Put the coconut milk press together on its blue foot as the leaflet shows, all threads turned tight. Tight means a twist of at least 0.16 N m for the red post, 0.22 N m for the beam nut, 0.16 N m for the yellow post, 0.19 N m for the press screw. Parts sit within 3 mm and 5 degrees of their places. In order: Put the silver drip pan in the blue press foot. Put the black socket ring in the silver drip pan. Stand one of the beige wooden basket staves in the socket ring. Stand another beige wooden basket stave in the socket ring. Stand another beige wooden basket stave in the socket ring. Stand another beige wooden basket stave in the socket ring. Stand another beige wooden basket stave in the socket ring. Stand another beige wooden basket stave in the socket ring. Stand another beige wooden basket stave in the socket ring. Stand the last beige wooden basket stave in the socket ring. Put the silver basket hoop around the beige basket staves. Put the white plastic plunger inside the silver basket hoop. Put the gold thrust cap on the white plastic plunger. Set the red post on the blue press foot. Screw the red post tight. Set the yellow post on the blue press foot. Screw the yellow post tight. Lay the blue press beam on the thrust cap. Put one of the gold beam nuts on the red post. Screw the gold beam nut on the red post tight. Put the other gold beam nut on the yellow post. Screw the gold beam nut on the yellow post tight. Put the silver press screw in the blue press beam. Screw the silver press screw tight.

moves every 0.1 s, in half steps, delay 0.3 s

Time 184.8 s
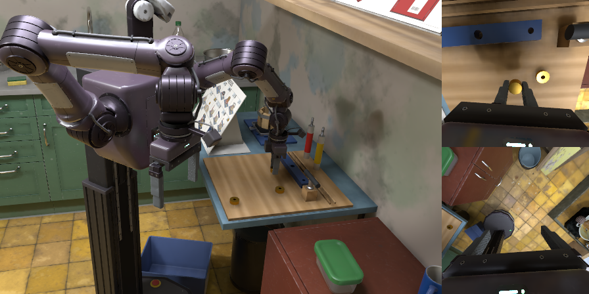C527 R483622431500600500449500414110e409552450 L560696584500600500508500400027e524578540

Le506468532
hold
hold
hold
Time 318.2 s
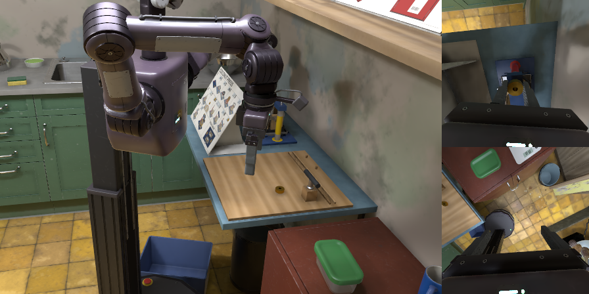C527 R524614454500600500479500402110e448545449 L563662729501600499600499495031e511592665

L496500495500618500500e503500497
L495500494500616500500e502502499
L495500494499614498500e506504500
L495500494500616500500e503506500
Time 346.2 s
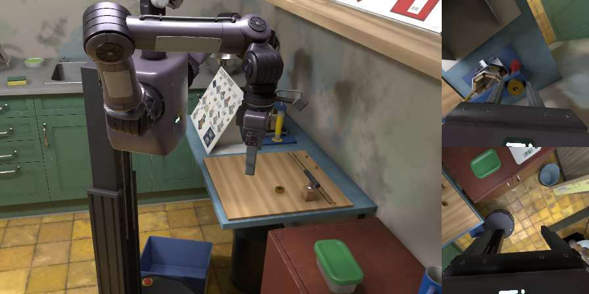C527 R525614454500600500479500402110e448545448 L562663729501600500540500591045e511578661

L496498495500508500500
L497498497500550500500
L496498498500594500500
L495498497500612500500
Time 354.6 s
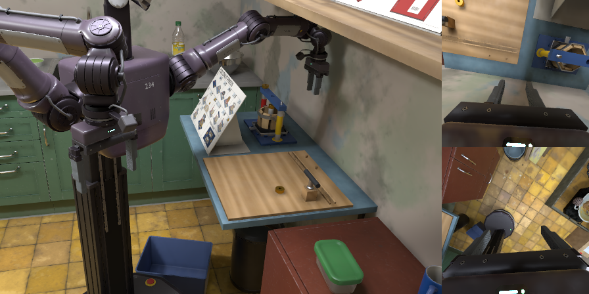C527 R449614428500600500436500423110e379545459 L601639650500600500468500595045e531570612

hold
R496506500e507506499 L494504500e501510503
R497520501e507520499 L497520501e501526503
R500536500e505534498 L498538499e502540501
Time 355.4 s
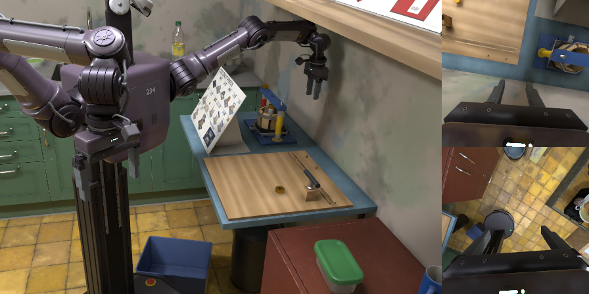C527 R450620428500600500436500423110e379549458 L601646650500600499468501595045e532574612

R496516500e508524506 L496514500e495528507
hold
hold
L496498498
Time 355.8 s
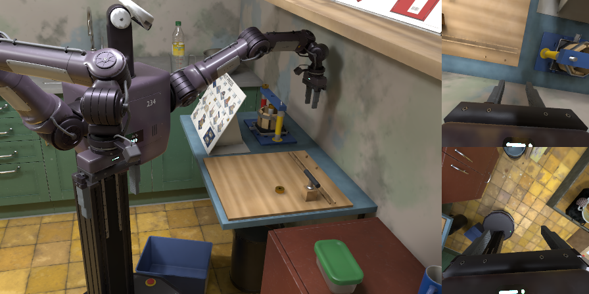C527 R450629428500600500436500423110e379559458 L601654650500600499468501595045e532583612

hold
L496498498500500500503
L494496493500494500500
L490496483500486500500
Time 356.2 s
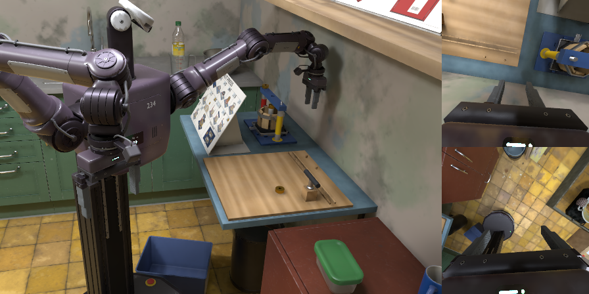C527 R450629428500600500436500423110e379560459 L601654650500600499468501595045e531585612

L483512467500474500500
L475536451500460500500
L470558436500446500500
L467572423500434500500
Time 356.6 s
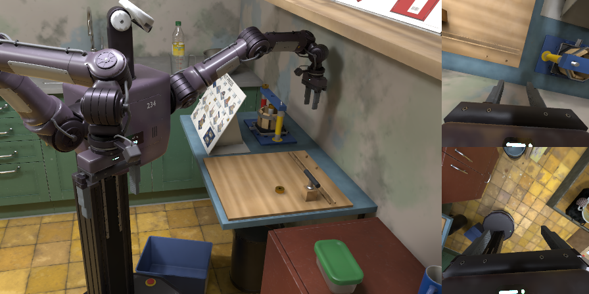C527 R450629429500600500436500423110e379560459 L600654647500600499460501592048e531583610

L462576415500428500500
L459574412500426500500e492490414
L460568408500426500500e485488427
L460562403500424500500e481488436
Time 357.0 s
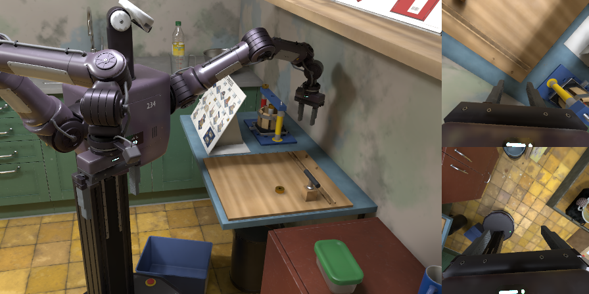C527 R450629428500600500436500423110e379560459 L594669632500600500424500565048e534579590

L459556401500422500500e478486443
L458550398500420500500e475484451
L453540394500420500500
L448532394498420499500
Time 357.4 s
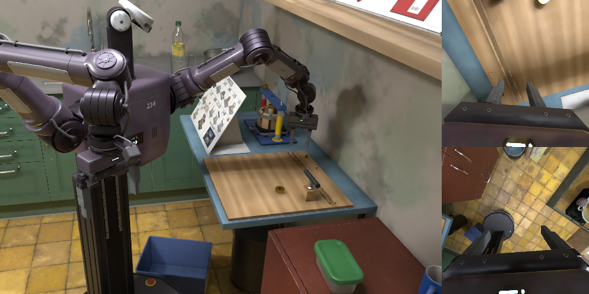C527 R449629428500600500436500423110e379560459 L586684611500600500401500512048e531577572

L447520398498422499500
L445510404500426500500e459486448
L450508417500434500500e461504432
L459510431500446500500e468514435
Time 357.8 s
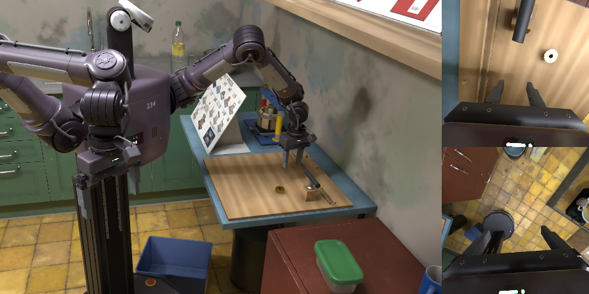C527 R449629428500600500436500423110e379560459 L575693587500600500412500452048e524572562

L472512454498464499500e480516453
L482518475497480501500e496518472
L493516491499490502500e502518484
L497510497500496500500e504516486
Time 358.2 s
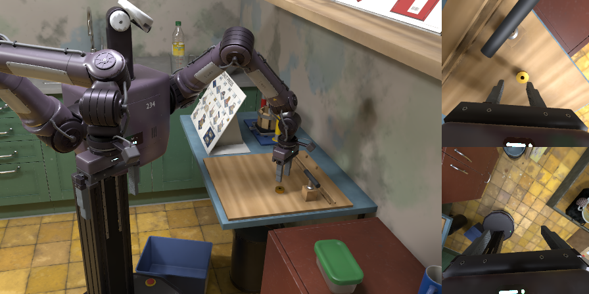C527 R449629428500600500436500423110e379560459 L565695570500600501442501418048e515572549

Le502510490
hold
hold
hold
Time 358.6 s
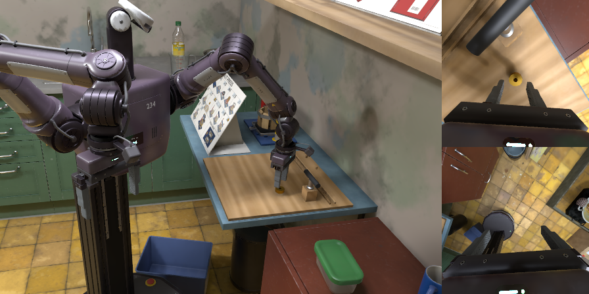C527 R449629428500600500436500423110e379560459 L564698567500600501448501414048e514575544

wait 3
L501500503
L503500503
hold
hold
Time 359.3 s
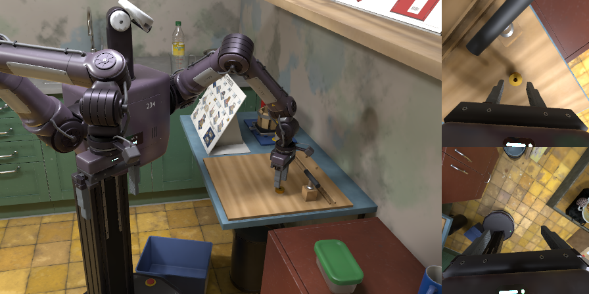C527 R449629428500600500436500423110e379560459 L564698567500600501448501415048e514575543

L497502501
L497518501e510522487
L500534500e517540479
L500538500e519540484
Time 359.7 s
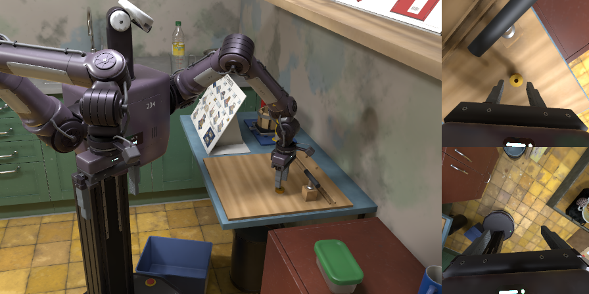C527 R449629428500600500436500423110e379560459 L564698567500600501448501415048e515576543

L500534500e515536485
L499520502e509526489
hold
hold
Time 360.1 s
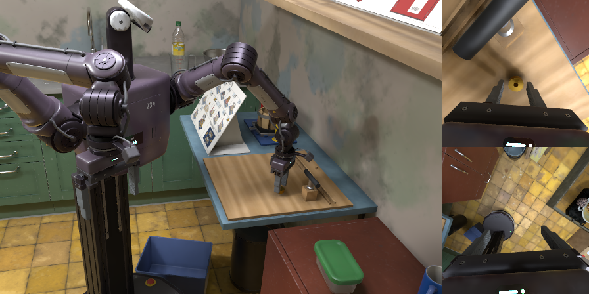C527 R449629428500600500436500423110e379560459 L564705567500600501448500415048e517582540

hold
hold
L499498502500500500473
hold
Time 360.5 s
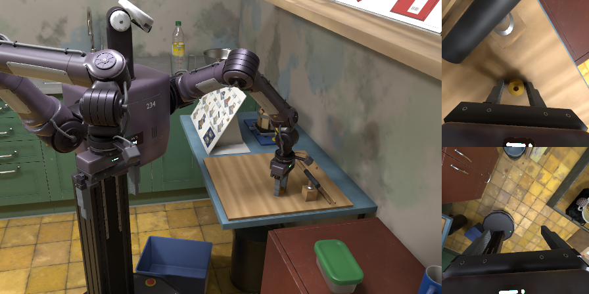C527 R449629428500600500436500423110e379560459 L564707567500600500448500415048e518585539

hold
hold
hold
hold
L499486502
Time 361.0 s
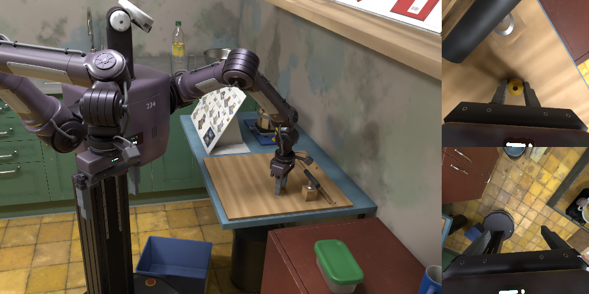C527 R449629428500600500436500423110e379560459 L564707567500600501448501415033e518585539

L499464502
L501452513498492499500
L501458533498478499500
L507468561499460502500
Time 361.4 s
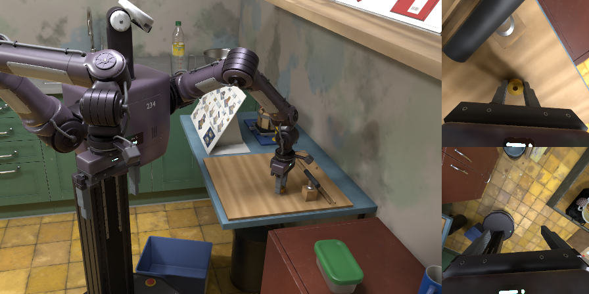C527 R449629428500600500436500423110e379560459 L565705567500600501448501415033e518584539

L513476588499444502500
L517486606500434500500
L518496618500428500500e545494579
L519508621502426501500e550502588
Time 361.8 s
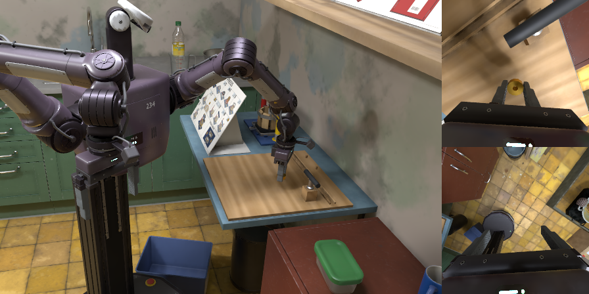C527 R449629428500600500436500423110e379560459 L566697577500600500469500405033e517578543

L519518621502428501500e549514592
L519516616501430498500e540516592
L515502615501432498500e525508591
L512476613503436499500
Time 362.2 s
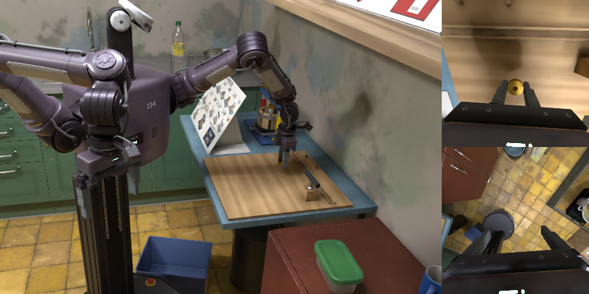C527 R449629428500600500436500423110e379560459 L570697603499600500524500403033e527577561

L508452607500438500500
L504434599500442500500
L502422594502446501500
L502414590502450501500
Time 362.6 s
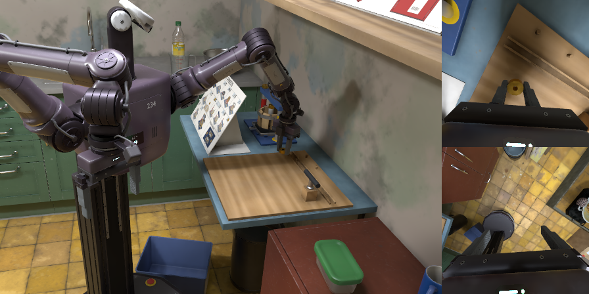C527 R450629428500600500436500423110e379560459 L574696629499600500569500428033e533578582

L500412584500454500500
L499410582501454498500
L499408580501454498500
L500414574500458500500
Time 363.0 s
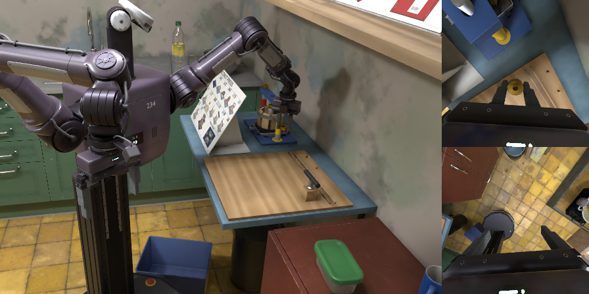C527 R449629428500600500436500423110e379560459 L575678649499600500592501462033e528572597

L498426566500464500500
L498448551500472500500
L500476532500482500500
L498494516502490501500
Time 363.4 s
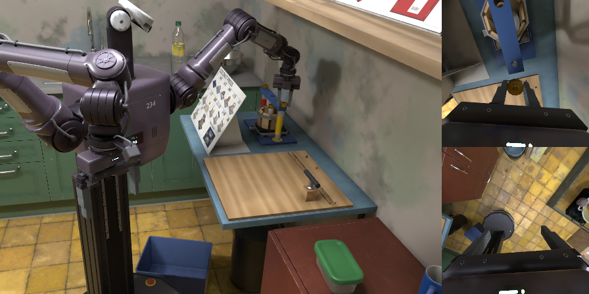C527 R449629428500600500436500423110e379560459 L576659667500600500600500495033e519568609

L499496508502494501500
L498496504
L496498500
hold
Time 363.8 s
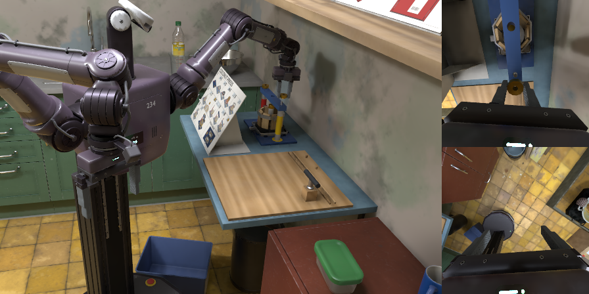C527 R450629428500600500436500423110e380560459 L576655674499600500600501508033e517569616

hold
hold
hold
hold
hold
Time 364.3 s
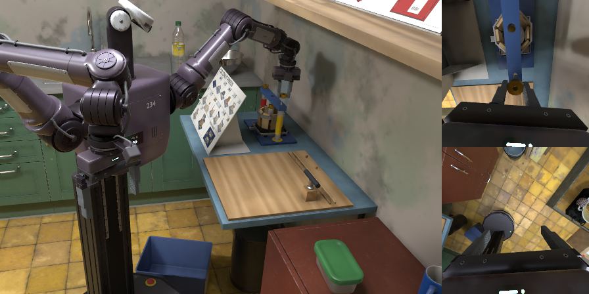C527 R450629428500600500436500423110e379560459 L576655674499600500600501508033e517569616

hold
hold
L494496498
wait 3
L495500507
L494506515
L495514513
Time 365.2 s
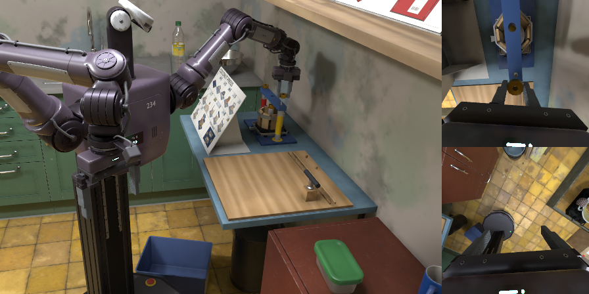C527 R450629428500600500436500423110e379560459 L576654674499600500600501508033e516569616

L495520507
L497520501501500498500
L496520498
L496516498
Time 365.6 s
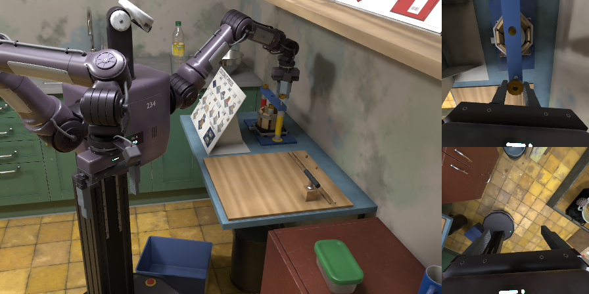C527 R450629428500600500436500423110e379560459 L575656676499600500600501508033e517570617

L496516500
hold
hold
hold
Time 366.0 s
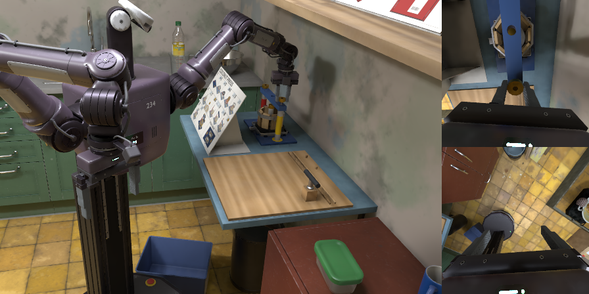C527 R449629428500600500436500423110e380560459 L575660676500600501600500508033e518571617

L496500500
L496484500
L496472500
L496466498
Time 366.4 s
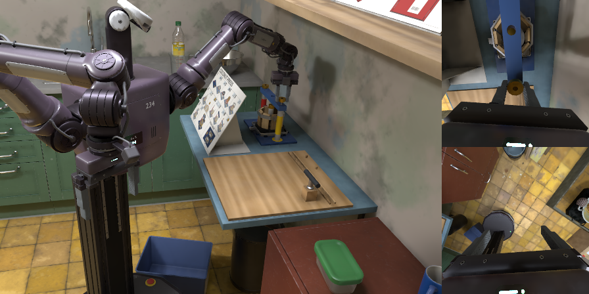C527 R449629428500600500436500423110e380560459 L575660676501600501600499508033e518572617

L494474498
L496486498
L498494499
hold
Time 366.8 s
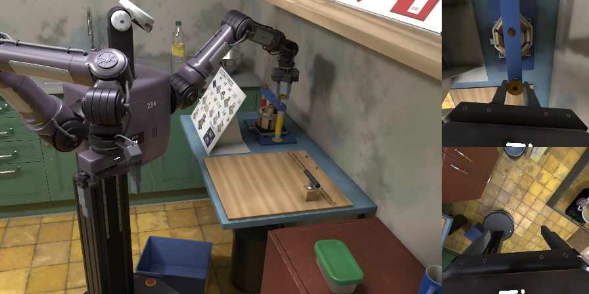C527 R450629429500600500436500423110e380560459 L575656676500600500600500508033e517570617

hold
hold
hold
hold
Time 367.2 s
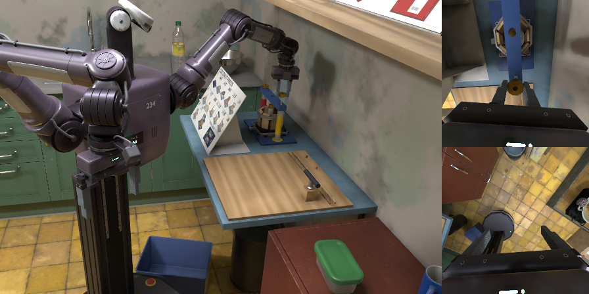C527 R450629428500600500436500423110e380560459 L575655676500600500600500508033e516570617

hold
hold
L497508501498500499500
L497516501496500500500
L497520501
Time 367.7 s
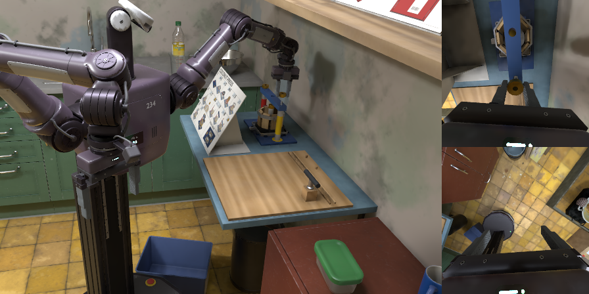C527 R449629428500600500436500423110e379560459 L575654676500600500600500508033e516569617

L497520501
L496516498
L496512498
L496510498
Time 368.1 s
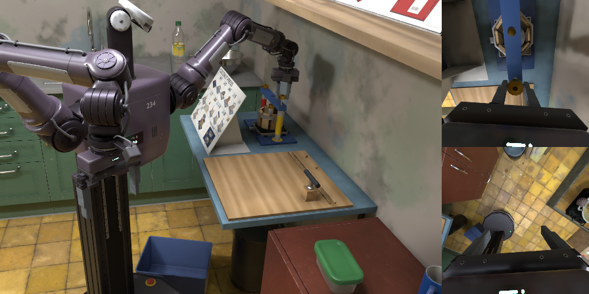C527 R450629428500600500436500423110e379560459 L575658676499600498600501508033e517571619

L496510498
L496506498
hold
hold
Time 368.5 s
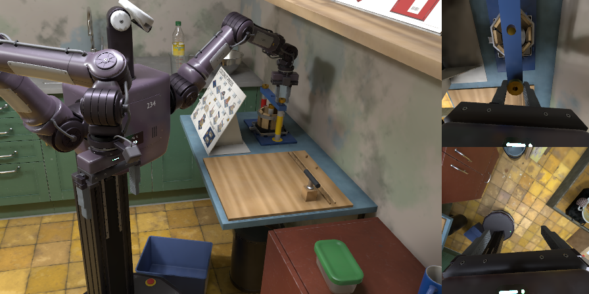C527 R450629428500600500436500423110e379560459 L575661676500600498600501508033e518572619

L496502498500546500500
L496502498500594500500
L498500499500610500500
L498500499500610500500
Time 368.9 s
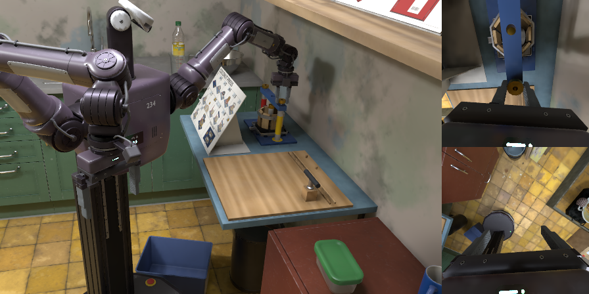C527 R449629428500600500436500423110e380560459 L575662676500600498600500503033e518573619

L496500498500610500500
L498500499500610500500
L498500499500610500500
L496500498500612500500
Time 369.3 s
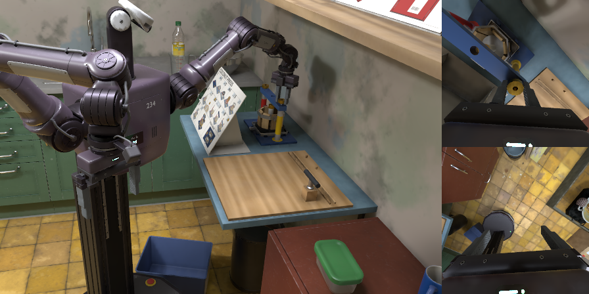C527 R450629428500600500436500423110e380560459 L575662676498600499571501429033e522576618

L497500497500610500500
L497500497500610500500e514514493
L497500497500610500500e508504492
L497500497500610500500e506502492
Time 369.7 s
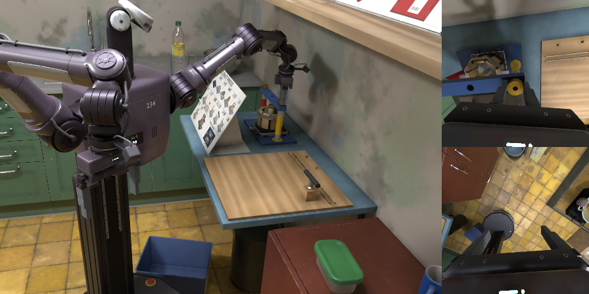C527 R449629428500600500436500423110e380560459 L575662676498600501493501400033e527581616

L497500497500610500500e503500493
L497500497500610500500e502500494
L497500497500610500500e502500494
L497500497500610500500e502500496
